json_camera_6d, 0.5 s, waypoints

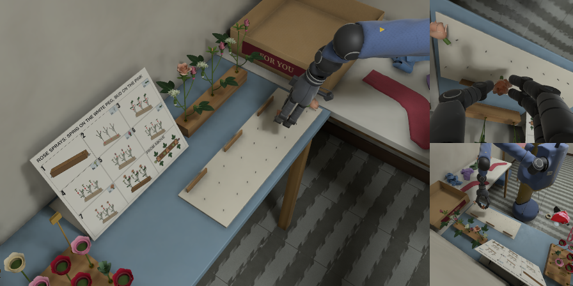R 220 -94 1459, -34 51 79, -30 74 -61, 28, tips 0 -26 176, 15 24 178, -15 25 178. Base. Camera 1183, 0 -62 -78
{"arm": {"position": [0.220, -0.094, 1.459], "rotation": [0.891, 0.443, 0.099, -0.298, 0.737, -0.606], "gripper": 0.028, "thumb": [0.000, -0.026, 0.176], "index": [0.015, 0.024, 0.178], "middle": [-0.015, 0.025, 0.178]}, "base": [0.000, 0.000, 0.000]}

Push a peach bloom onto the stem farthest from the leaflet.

{"arm": {"position": [0.180, -0.204, 1.431], "rotation": [0.895, 0.433, 0.107, -0.285, 0.740, -0.610], "gripper": 0.025, "thumb": [0.000, -0.024, 0.176], "index": [0.015, 0.022, 0.177], "middle": [-0.015, 0.023, 0.177]}, "base": [0.000, 0.000, 0.000]}
